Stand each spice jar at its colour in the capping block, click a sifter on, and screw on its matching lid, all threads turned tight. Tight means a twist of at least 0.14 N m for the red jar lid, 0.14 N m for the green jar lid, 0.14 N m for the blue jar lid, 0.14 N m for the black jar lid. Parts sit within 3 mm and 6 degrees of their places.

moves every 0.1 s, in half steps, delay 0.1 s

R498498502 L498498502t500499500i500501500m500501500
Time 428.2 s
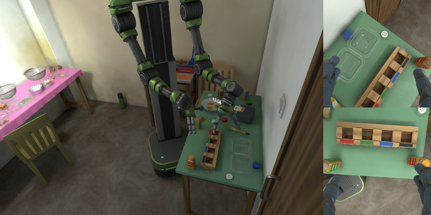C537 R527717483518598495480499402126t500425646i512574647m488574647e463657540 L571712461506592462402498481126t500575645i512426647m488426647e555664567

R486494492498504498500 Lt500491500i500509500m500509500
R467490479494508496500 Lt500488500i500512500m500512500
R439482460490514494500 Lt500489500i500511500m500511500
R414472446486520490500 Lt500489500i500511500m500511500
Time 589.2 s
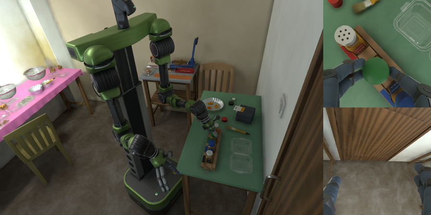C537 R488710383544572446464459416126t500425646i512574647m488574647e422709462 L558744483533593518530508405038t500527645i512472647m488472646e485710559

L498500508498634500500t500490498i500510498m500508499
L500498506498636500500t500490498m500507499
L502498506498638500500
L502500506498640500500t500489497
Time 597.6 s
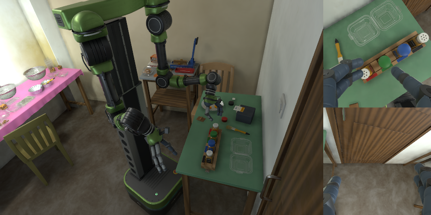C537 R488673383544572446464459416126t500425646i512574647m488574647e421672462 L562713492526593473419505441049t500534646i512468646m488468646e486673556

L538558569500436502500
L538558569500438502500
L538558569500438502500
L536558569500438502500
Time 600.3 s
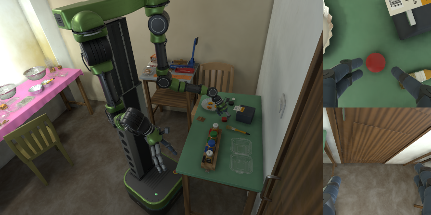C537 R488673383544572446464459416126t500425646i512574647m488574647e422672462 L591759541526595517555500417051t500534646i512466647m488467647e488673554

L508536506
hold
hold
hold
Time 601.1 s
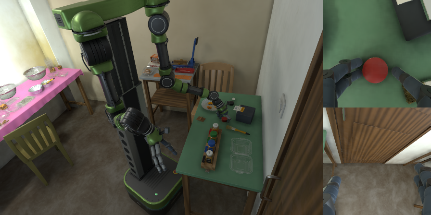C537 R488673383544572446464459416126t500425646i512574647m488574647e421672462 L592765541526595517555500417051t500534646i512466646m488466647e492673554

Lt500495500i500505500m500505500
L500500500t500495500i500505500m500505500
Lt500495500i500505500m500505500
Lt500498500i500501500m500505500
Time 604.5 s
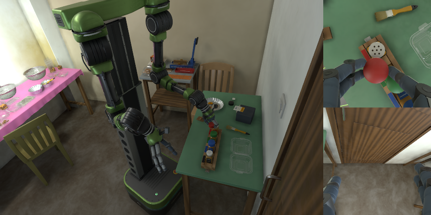C537 R488673383544572446464459416126t500425646i512574647m488574647e422672462 L560735498526595517555500417037t500526646i512473647m488472647e477671566

L539510529500490500500
L529516521
L514522512
L504526506
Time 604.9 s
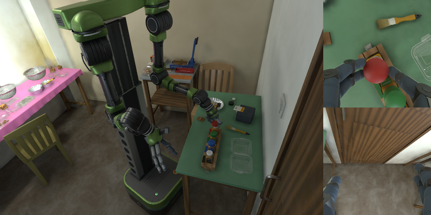C537 R488673383544572446464459416126t500425646i512574647m488574647e422672462 L565737502525595519560500420037t500526646i512473647m488472647e478672564

L500526502
L498518502
L498510502500504500500
L496504504500528500500
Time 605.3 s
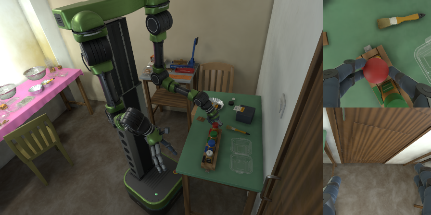C537 R488673383544572446464459416126t500425646i512574647m488574647e422672462 L566741503525595519560500420037t500526646i512473647m488472647e479672563

L496504506500556500500t500491498i500508498m500507499
L496504506500578500500t500489496i500509497m500508498
L496504506500590500500
R500498502 L498504506500596500500t500489497
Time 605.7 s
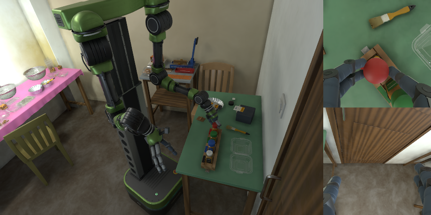C537 R488673383544572446464459416126t500425646i512574647m488574647e422672462 L566741503529595511532501405036t500526645i512473646m488473646e475671564

L498502506498604500500i500508498
L500502506498616500500
L500502506498628500500
L502502506498634500500
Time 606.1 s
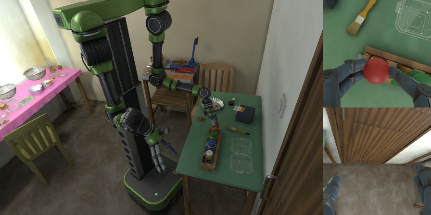C537 R488673383544572446464459416126t500425646i512574647m488574647e422672462 L566742503531595494479501402036t500527645i512474646m488473646e476672560

L504502506498636500500
L504502506500638502500
L504502506500624502500
L502502504500584502500
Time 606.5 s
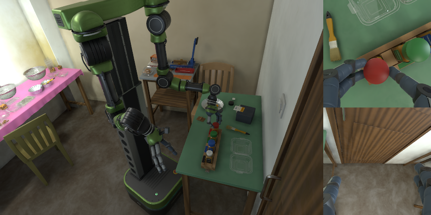C537 R488673383544572446464459416126t500425646i512574647m488574647e422672462 L566742504518595473415501447036t500527645i512474646m488473646e490673554

hold
hold
hold
hold
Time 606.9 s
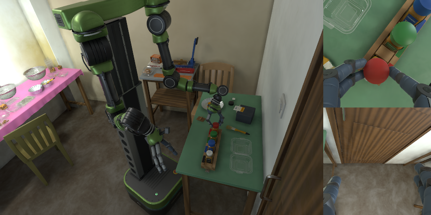C537 R488673383544572446464459416126t500425646i512574647m488574647e422672462 L566742504507595468402500480036t500527645i512474646m488473646e499672551

hold
Lt500493498i500505499m500504499
L500502500500498500500t500498500i500501500m500501500
L500502500500494500500t500501500i500499500m500499500
L498502502500486500500t500502500i500498500m500498500
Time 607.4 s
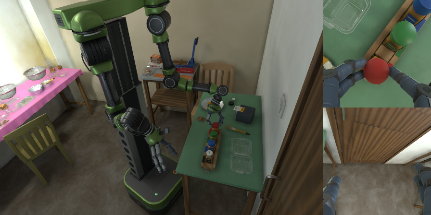C537 R488673383544572446464459416126t500425646i512574647m488574647e422672462 L566742504507595469402500480037t500527645i512473646m488473646e499672551

L498502500500452498500t500503500i500497500m500497500
L496502498500416496500
L494500496498388494500m500499500
L492500496498378494500
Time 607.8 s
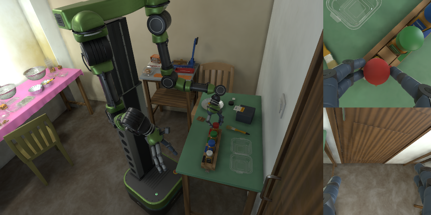C537 R489673383544572446464459416126t500425646i512574647m488574647e422672462 L566742503514595472409501458043t500530645i512471646m488470646e493673553

L492498496498374494500
L494500496500374494500t500501500
L498500496502384494500
L500500494502394494500i500499500m500499500
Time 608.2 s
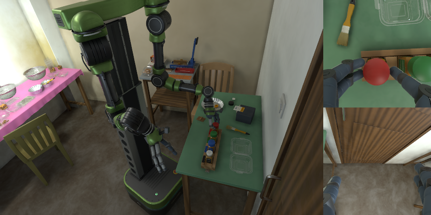C537 R488673383544572446464459416126t500425646i512574647m488574647e422672462 L566743503532594491461504408044t500531645i512470646m488470646e477672559

L500498494502402494500t500501500
L500498494502408494500
L500498494502412494500
L502498494500428496500
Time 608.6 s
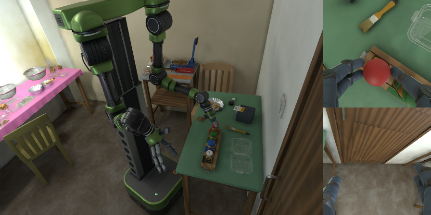C537 R488673383544572446464459416126t500425646i512574647m488574647e422672462 L566743503533593514521507403045t500532645i512469646m488469646e476672564

L502498496498456496500
hold
hold
L498498502500498500500
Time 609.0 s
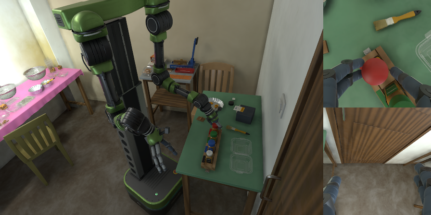C537 R488673383544572446464459416126t500425646i512574647m488574647e422672462 L566743502529593524551506414046t500532645i512469646m488469646e480672563

hold
hold
hold
L498498500502502500500t500495500i500504500m500504500
L498498500502506500500
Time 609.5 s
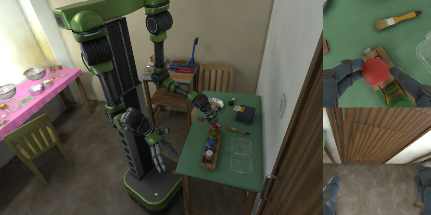C537 R488673383544572446464459416126t500425646i512574647m488574647e422672462 L566743502529593524552506415046t500532645i512469646m488469646e480672563

L498498500500508500500
L498500502500514500500t500495500i500504500m500504500
L496500504500536500500t500498500i500501500m500501500
L494500506500564500500t500494498i500504499m500504499
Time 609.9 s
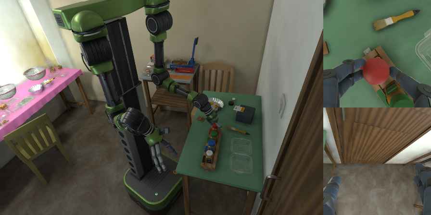C537 R488673383544572446464459416126t500425646i512574647m488574647e422672462 L566743502530592523548507412039t500528645i512472646m488472646e479672563

L494500508500582500500t500490497i500508498m500507498
L496500506500594500500i500509498m500508498
L498500506500600500500t500490497i500509498
L498500504498608500500m500508499
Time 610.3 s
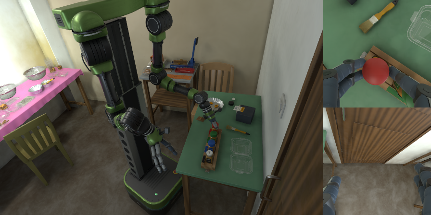C537 R488673383544572446464459416126t500425646i512574647m488574647e422672462 L565743503537593507500508400037t500526645i512472646m488473646e474671563

L500498506498618500500
L502498506498628500500
L504498506498632500500
L504498506500634500500
